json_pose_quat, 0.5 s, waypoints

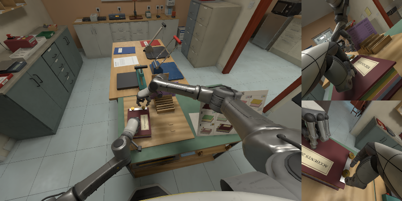R 659 -54 968, 0 0 -100, 15 99 0, 19, tips 15 26 134, 16 75 135, 7 47 80, -11 43 71. L 534 -5 931, 53 -24 -81, -74 33 -58, 0, tips 22 -48 87, 20 -45 132, 7 -47 80, -11 -43 71. Base. Head -10 48. Camera 130 -14 1604, 66 -12 -74, -17 -98 0
{"right": {"position": [0.659, -0.054, 0.968], "rotation": [0.000, -0.076, -0.997, -0.002], "gripper": 0.019, "thumb": [0.015, 0.026, 0.134], "index": [0.016, 0.075, 0.135], "middle": [0.007, 0.047, 0.080], "ring": [-0.011, 0.043, 0.071]}, "left": {"position": [0.534, -0.005, 0.931], "rotation": [0.164, -0.518, 0.799, -0.256], "gripper": 0.000, "thumb": [0.022, -0.048, 0.087], "index": [0.020, -0.045, 0.132], "middle": [0.007, -0.047, 0.080], "ring": [-0.011, -0.043, 0.071]}, "base": [0.000, 0.000, 0.000], "head": [-0.174, 0.837]}

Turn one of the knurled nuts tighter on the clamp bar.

{"right": {"position": [0.659, -0.053, 0.942], "rotation": [0.001, -0.076, -0.997, -0.001], "thumb": [0.014, 0.026, 0.134]}, "left": {"position": [0.536, -0.004, 0.921], "rotation": [0.164, -0.520, 0.800, -0.250], "thumb": [0.023, -0.047, 0.087], "index": [0.021, -0.039, 0.129]}, "head": [-0.176, 0.837]}
